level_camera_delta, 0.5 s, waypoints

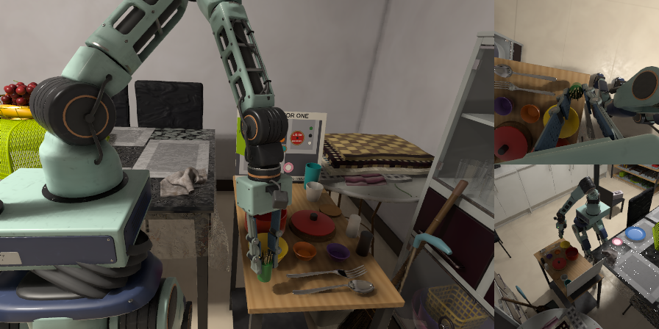R 62 419 459, 8 99 -15, -86 -1 -51, 28. Base. Camera 1248, 2 41 91, 100 -6 0

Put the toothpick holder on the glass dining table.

R482468549500488500488 B500500500
